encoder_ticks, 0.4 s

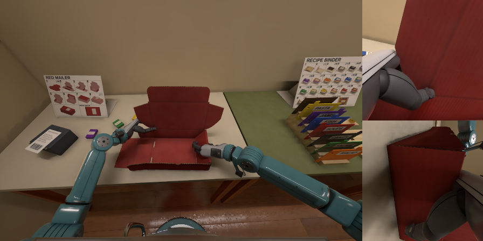R joints 23 45 -51 112 45 -21 -63, 458 -105 34, 76 15 -63, -10 99 12, 44, tips 15 17 125, 21 76 125, 5 77 125. L joints 12 14 -3 97 65 -48 17, 522 131 84, 13 -88 -45, -99 -12 -6, 0, tips 20 -42 122, 21 -53 126, 4 -53 125. Torso joints 332. Base. Head 0 48. Camera 136 -1 566, 67 0 -74, 0 -100 0
2311,2563,1464,3318,2563,1804,1331,44,15,17,125,21,76,125,5,77,125,2184,2209,2015,3150,2791,1501,2244,0,20,-42,122,21,-53,126,4,-53,125,332,0,0,2048,2047,2594

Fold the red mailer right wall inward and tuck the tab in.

2313,2548,1454,3297,2555,1808,1324,44,15,18,125,21,75,125,5,76,125,2181,2208,2011,3133,2786,1497,2238,0,20,-73,105,18,-24,111,5,-41,118,330,0,0,2048,2046,2595
